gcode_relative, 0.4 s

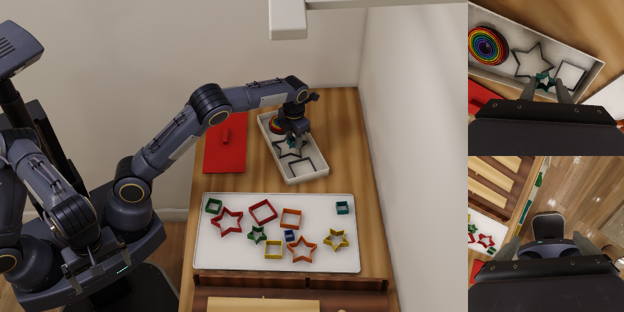R 377 7 311, 0 0 -100, 0 -100 0, 110. L 124 732 79, 0 1 -100, 100 1 0, 39. Base. Camera 1091 2 1358, -60 31 -74, 53 84 -8

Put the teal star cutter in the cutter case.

T1 G91 G1 X-0.3 Y0.1 Z0.1
T2 G91 G1 X-27.7 Y12.2 Z-12.4 A-0.2 B-0.1 C1.1 S33.1
